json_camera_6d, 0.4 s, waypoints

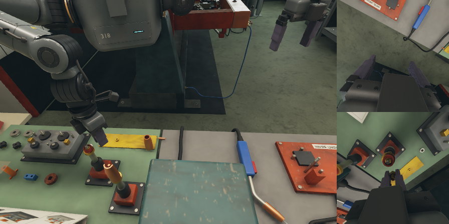R -220 90 561, 7 72 69, -75 -42 51, 16. L 378 -213 536, 6 72 69, -98 16 -8, 94. Base. Camera 1451, -6 -72 -69
{"right": {"position": [-0.220, 0.090, 0.561], "rotation": [-0.657, 0.552, -0.513, -0.751, -0.418, 0.512], "gripper": 0.016}, "left": {"position": [0.378, -0.213, 0.536], "rotation": [0.170, 0.673, -0.720, -0.983, 0.162, -0.080], "gripper": 0.094}, "base": [0.000, 0.000, 0.000]}

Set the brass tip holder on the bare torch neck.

{"right": {"position": [-0.249, 0.083, 0.509], "rotation": [-0.727, 0.507, -0.463, -0.684, -0.475, 0.553], "gripper": 0.009}, "left": {"position": [0.378, -0.213, 0.536], "rotation": [0.170, 0.673, -0.720, -0.983, 0.163, -0.080], "gripper": 0.094}, "base": [0.000, 0.000, 0.000]}
